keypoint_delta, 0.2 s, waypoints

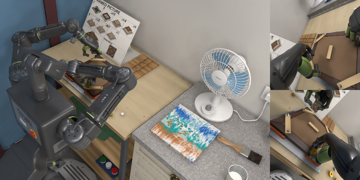R -174 1126 1170, 0 100 0, 58 0 82, 20, tips 14 27 125, 24 60 126, 6 64 127, -10 41 58, -22 41 53. L -167 1075 1352, 0 100 0, -100 0 3, 17, tips 16 -24 107, 17 -70 108, 6 -43 74, -10 -40 66, -21 -39 60. Base. Camera 1191, 6 70 71, 100 -8 0

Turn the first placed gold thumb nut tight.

R499500500505500485498501511t501495500i500508500m500506499r500499502l500500500 L500500500497501500506501500t500500500i500500500m500500500r500500500l500500500 B500500500
